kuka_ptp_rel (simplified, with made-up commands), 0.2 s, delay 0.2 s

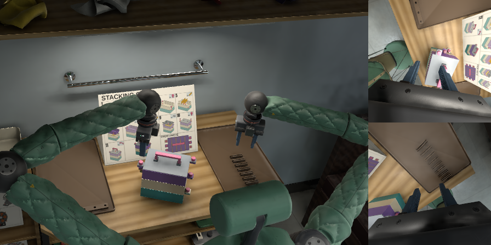R joints 120 59 -101 122 -70 94 -92, 610 -259 199, 0 0 -100, -43 -90 0, 49. L joints 130 49 -103 122 121 -92 -46, 578 171 279, 0 0 -100, 90 -43 0, 49. Torso joints 445. Camera -627 538 1455, 71 -30 -64, -30 -95 11

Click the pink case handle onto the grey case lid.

L: PTP_REL {A1 0.03, A2 0.17, A3 0.03, A4 0.14, A5 0.01, A6 -0.07, A7 0.00}
